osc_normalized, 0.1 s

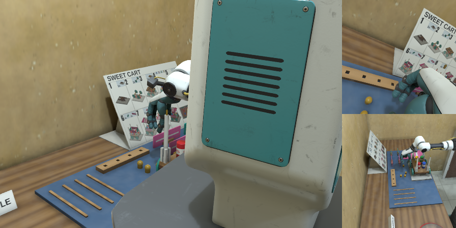R 467 -532 167, 5 10 -99, 88 -47 0, 24, tips 15 28 125, 24 67 125, 7 66 125, -10 40 66, -22 39 60. Base. Camera -130 404 617, 47 -81 -34, -86 -51 3

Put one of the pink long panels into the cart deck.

[0.000, -0.040, -0.011, 0.004, -0.002, -0.011, 0.50, 0.000, 0.000, 0.000, 0.000, 0.000, 0.000, 0.000, 0.000, 0.000, 0.000, 0.000, 0.000, 0.000, 0.000, 0.000, 0.000, 0.000, 0.000]
